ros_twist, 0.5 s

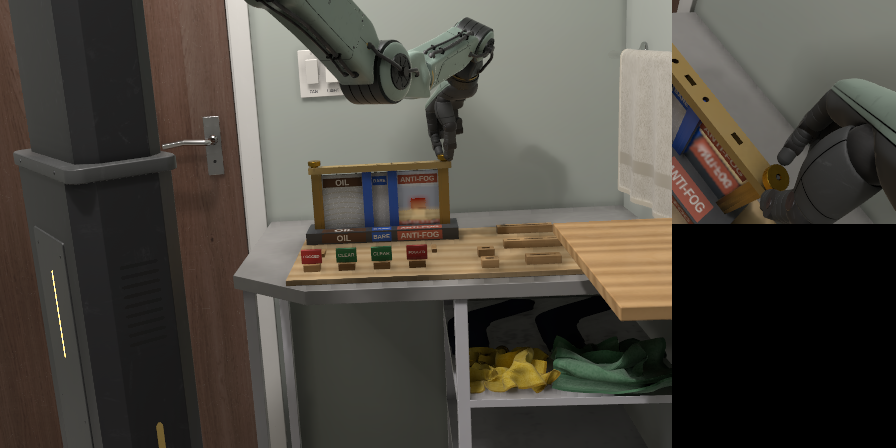R 734 341 199, 1 -1 -100, 34 94 0, 16, tips 20 31 148, 20 81 150, 8 52 89, -13 48 80. Base. Camera -390 -937 444, 53 82 -23, 83 -56 -7

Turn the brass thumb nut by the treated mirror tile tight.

twist: {linear: {x: 0.000, y: 0.000, z: 0.033}, angular: {x: 0.00, y: 0.00, z: 0.00}}
gripper: {position: 0.016}
thumb: {thumb_x: 0.000, thumb_y: 0.000, thumb_z: 0.000}
index: {index_x: 0.000, index_y: 0.000, index_z: 0.000}
middle: {middle_x: 0.000, middle_y: 0.000, middle_z: 0.000}
ring: {ring_x: 0.000, ring_y: 0.000, ring_z: 0.000}
cmd_vel: {linear: {x: 0.000, y: 0.000}, angular: {z: 0.000}}
